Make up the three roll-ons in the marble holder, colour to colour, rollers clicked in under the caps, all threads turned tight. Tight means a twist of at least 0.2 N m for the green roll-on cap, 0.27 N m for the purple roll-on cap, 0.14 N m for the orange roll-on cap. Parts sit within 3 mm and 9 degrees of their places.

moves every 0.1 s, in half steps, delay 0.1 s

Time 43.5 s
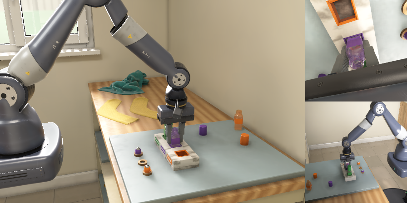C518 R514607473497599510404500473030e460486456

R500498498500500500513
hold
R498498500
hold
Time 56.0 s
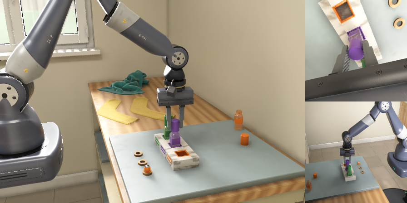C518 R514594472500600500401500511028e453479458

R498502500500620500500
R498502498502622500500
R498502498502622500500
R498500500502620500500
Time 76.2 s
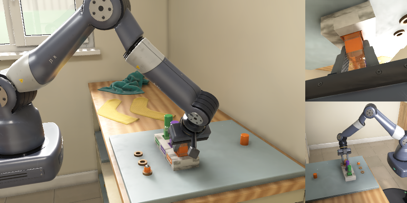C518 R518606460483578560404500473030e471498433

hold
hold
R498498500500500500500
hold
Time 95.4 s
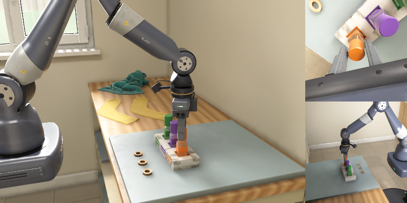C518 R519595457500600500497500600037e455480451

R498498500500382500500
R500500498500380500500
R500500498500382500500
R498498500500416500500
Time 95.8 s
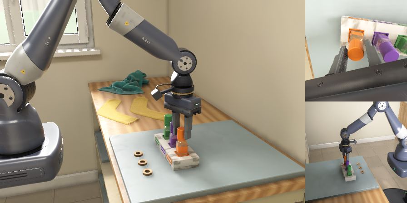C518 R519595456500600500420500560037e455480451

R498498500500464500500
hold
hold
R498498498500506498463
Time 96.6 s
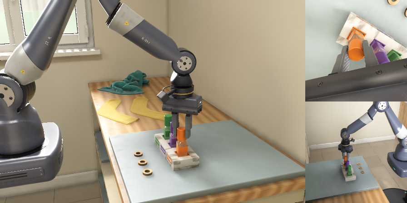C518 R519595457500600500416500554028e455480451

R498500500502620500500
R498500500502620500500
R498500500502618500500
R498500500502618500500
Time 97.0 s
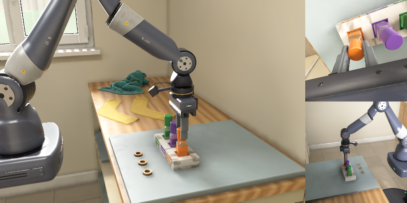C518 R519595457500600500498500600028e455480451

R500500500502620500500
R500500500502620500500
R498500500502620500500
R498500500502618500500
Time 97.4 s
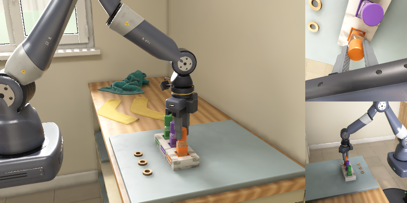C518 R519595457500600500577500564028e455480451

R498500500502620500500
R498500500502620500500
R498500500502620500500
R498500500500618500500
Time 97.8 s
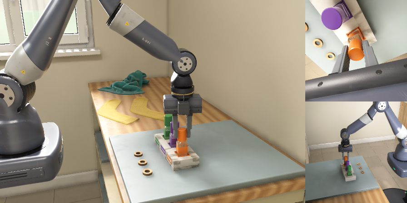C518 R519595457500600500598500480028e455481451

R498500500500618500500
R498500498502602500500
R498500498502584500500
R498500500500562500500
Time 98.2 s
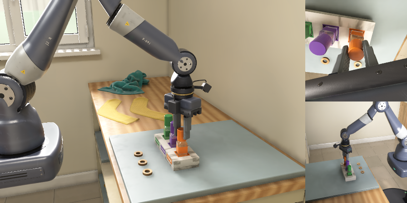C518 R519595457500600500559500420028e456481451

R498500500500544500510
R498500500500522500509
hold
hold
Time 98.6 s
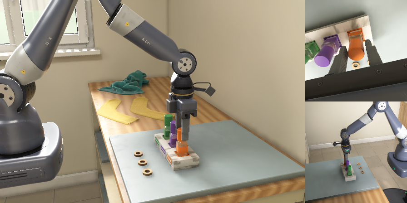C518 R519596457500600500528500404037e456481451

R500498498500492500500
R500498498500450500500
R498498500500406500500
R498498500500384498500
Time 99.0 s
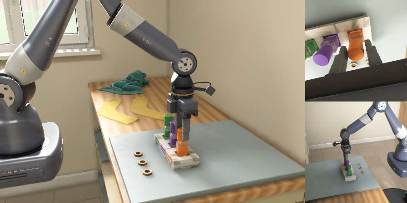C518 R519595456500600500552500414037e456481451

R498498500500382498500
R498500498500382500500
R498500498500382500500
R500498498500382500500
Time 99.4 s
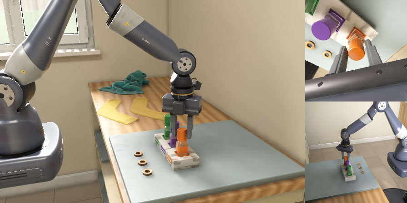C518 R519595457500600500597500475037e455481451

R500498500500380500500
R498500500500380500500
R498500500500380500500
R498498500500380498500
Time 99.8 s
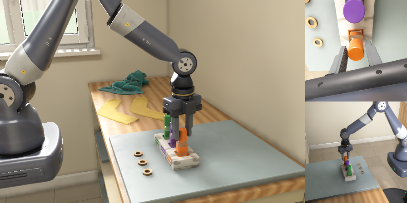C518 R519596457500600500580500560037e456481451

R498498500500380498500
R498498498498382500500
R500498498498390500463
R498500500500434500500
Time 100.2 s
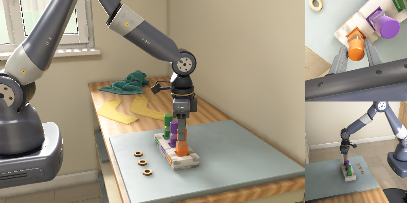C518 R519595456500600500493500600037e456481451

R498500500500490500500
R498500498500544500500
R498500498500580500500
R498500498500596500500
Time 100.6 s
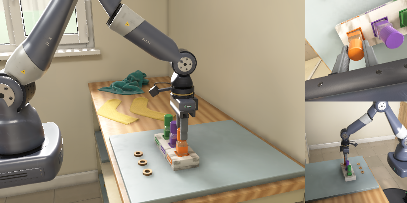C518 R519595457500600500497500600028e456481451

R498500500500600500500
R498500500500602500500
R498500500502602500500
R498500498502600500500
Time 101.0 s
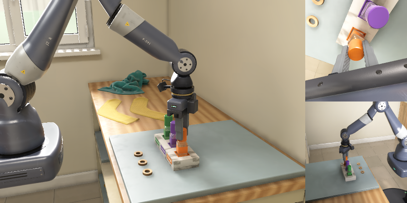C518 R519596457500600500566500575028e456481451

R498500500500600500500
R498500500500600500500
R498500500502600500500
R498500500502600500500
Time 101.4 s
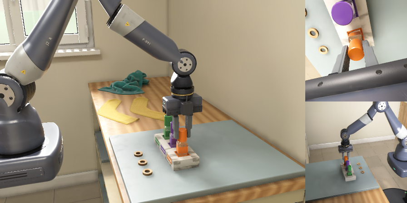C518 R519596457500600500600500510028e456481451

R498500500502600500500
R498500500502592500500
R498500500502580500500
R498500500500564500500
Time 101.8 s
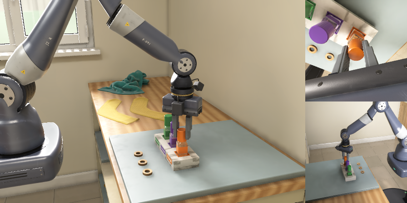C518 R519596456500600500582500443028e456481451

R498500500500552500500
R498500500502538500500
R498500500502528500500
hold
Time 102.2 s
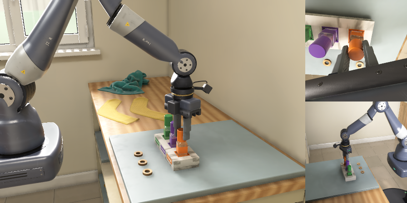C518 R519596456500600500559500419028e456481451

hold
hold
R498498500502502500513
hold
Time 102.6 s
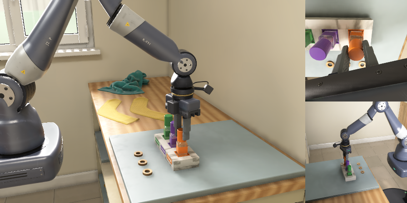C518 R519596456500600500554500416028e456481451

hold
hold
R500488498500500500505
R500466498
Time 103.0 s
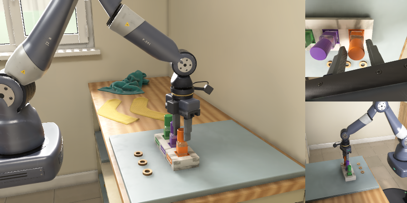C518 R519596457500600500554501416045e455481451

R498438500500500498510
R496412500
R498404500500500500510
R498412498
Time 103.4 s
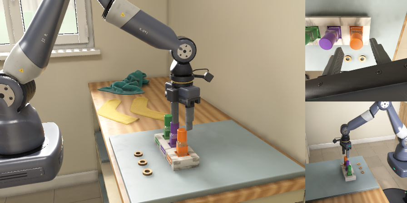C518 R519581457501600500554500416060e447474450

R498432498
R498454498
R498476500
R500490500
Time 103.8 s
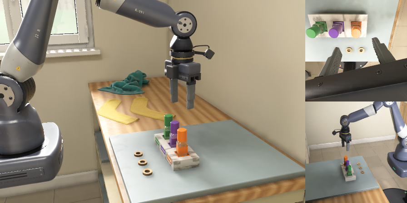C518 R518568456500600500554500416065e443472449

hold
hold
hold
hold
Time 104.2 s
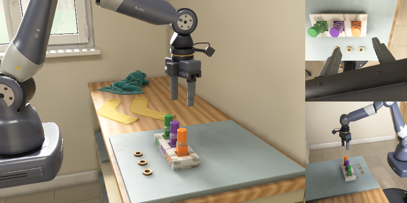C518 R519567457500600500554500416065e443472449

hold
hold
hold
hold
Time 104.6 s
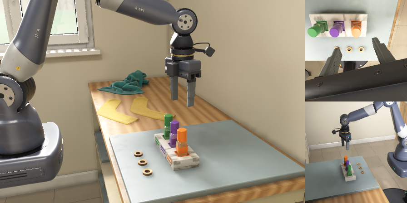C518 R519568457500600500554500416065e443472449

hold
hold
hold
hold
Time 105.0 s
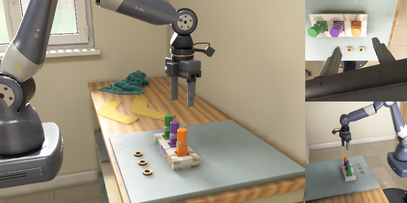C518 R519568457500600500554500416065e443472449

done
